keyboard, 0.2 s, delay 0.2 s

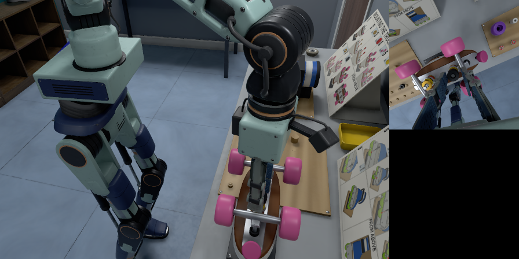R 98 430 351, 1 100 0, -44 1 -90, 36. Base. Camera 684, -3 63 78, 100 4 0

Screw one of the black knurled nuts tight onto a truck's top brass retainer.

> q14
